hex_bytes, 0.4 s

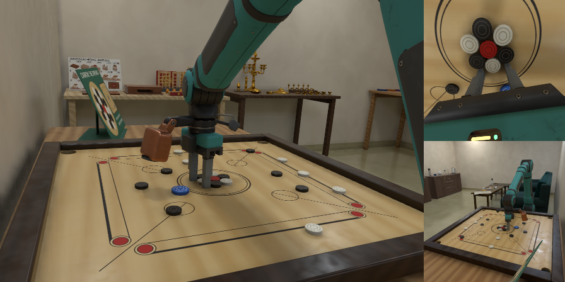R -17 276 744, 0 100 0, 60 0 -80, 45. Base. Camera 289, 1 23 97, 100 -5 0

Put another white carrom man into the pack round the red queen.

7FF8AB735800800800972800800800
